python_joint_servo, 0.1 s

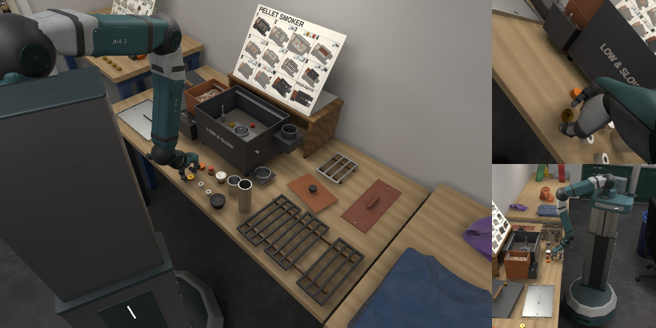R joints 58 99 100 -56 0, 266 -300 763, 0 0 -100, 54 -84 0, 25, tips 15 19 124, 15 74 125, 6 43 74. Torso joints 924. Base. Camera -582 -131 1658, 64 -30 -70, -42 -91 1
arm.servo_j([1.009, 1.722, 1.749, -0.974, -0.005])
arm.gripper.move(0.025)
arm.move_thumb(0.015, 0.019, 0.124)
arm.move_index(0.015, 0.074, 0.125)
arm.move_middle(0.006, 0.043, 0.074)
torso.move(0.924)
base.move(0.000, 0.000, 0.000)

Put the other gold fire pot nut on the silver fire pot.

arm.servo_j([1.010, 1.743, 1.723, -0.970, -0.006])
arm.move_thumb(0.016, 0.019, 0.125)
arm.move_index(0.015, 0.074, 0.126)
